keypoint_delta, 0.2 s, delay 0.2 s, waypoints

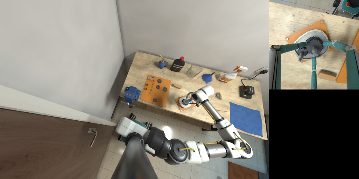R 519 1012 267, -1 100 1, -80 -2 61, 57, tips 0 -34 199, 33 19 199, -29 17 199. Base. Camera 1096, -1 93 36, 100 1 0

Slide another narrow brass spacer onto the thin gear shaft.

R498443501513498491494501504t500494500i504502500m494504500 B500501500
